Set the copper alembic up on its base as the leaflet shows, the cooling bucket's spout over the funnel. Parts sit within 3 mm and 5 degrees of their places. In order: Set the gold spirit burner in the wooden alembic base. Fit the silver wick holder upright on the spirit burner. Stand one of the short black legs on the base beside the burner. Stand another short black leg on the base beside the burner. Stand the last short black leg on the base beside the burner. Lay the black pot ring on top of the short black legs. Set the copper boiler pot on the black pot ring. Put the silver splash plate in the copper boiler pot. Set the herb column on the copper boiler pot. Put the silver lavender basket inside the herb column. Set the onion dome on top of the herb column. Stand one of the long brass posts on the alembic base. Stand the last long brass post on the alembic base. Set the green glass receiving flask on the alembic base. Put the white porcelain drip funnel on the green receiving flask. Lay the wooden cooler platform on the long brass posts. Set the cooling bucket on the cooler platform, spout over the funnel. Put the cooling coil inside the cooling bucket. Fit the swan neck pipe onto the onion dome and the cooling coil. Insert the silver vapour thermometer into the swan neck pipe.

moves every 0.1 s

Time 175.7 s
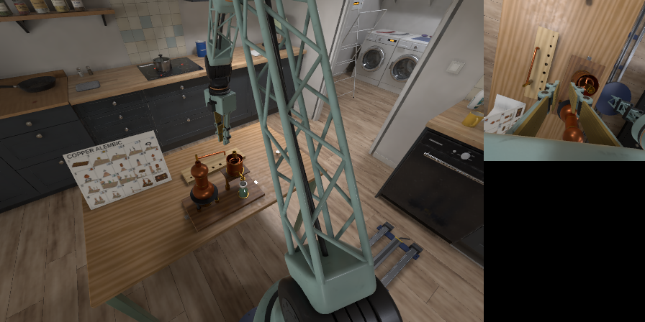C543 R480647451501600498568498427026e505479372

R473541530502505501500
R473541529502505501500
R474541529502504501500
R474541530502504501500
R473541529502504501500
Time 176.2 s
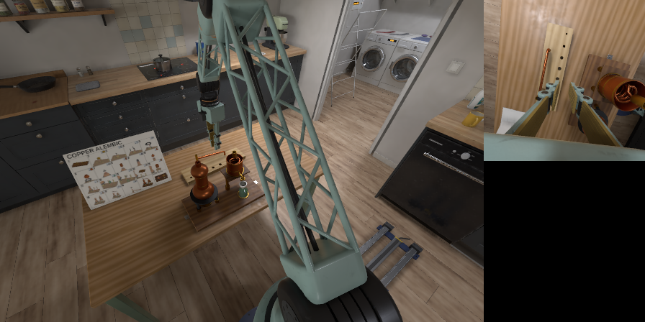C543 R465670468501600497561497421026e494501389

R473541529503504501500
R475540528503504501500
R478535525503503501500
R482529520503503502500
R487519514
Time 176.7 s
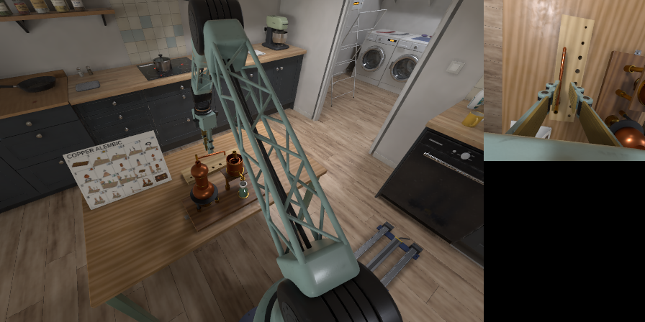C543 R454688481501600498556498417026e486523401

R492512509502501501500
R496506504
hold
hold
hold
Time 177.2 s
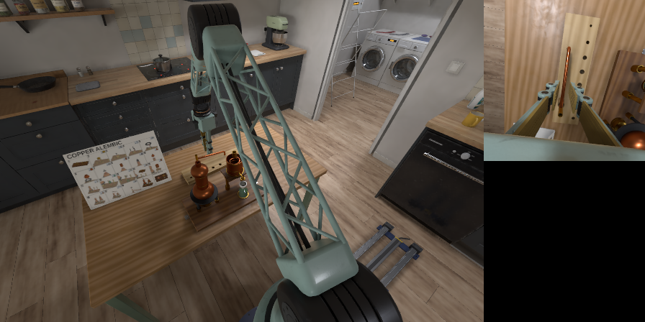C543 R453690483500600500556499417026e484526402

hold
R500504500
R500509499
R499516499
R499519500
